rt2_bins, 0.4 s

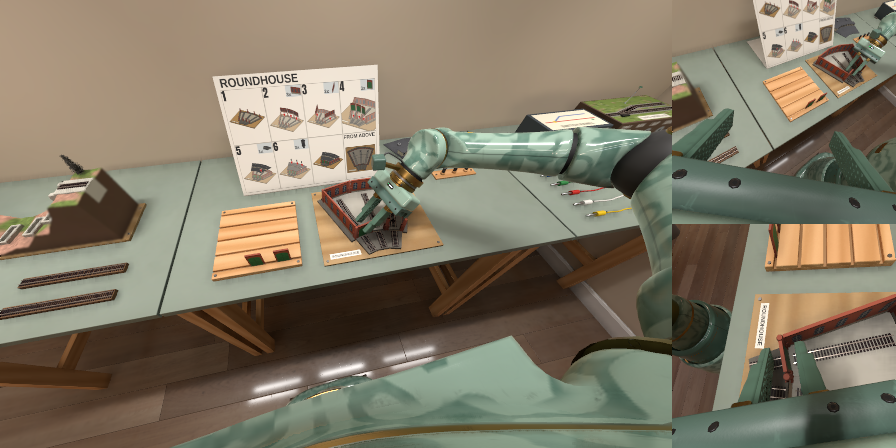R 443 -169 57, -13 63 -77, 98 19 -1, 26. L 337 347 323, 54 -54 -64, -71 -70 -1, 110. Base. Camera 143 -19 476, 59 -16 -79, -25 -97 0

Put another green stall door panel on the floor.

0 129 128 156 128 128 126 195 128 128 128 128 128 128 0 128 128 128
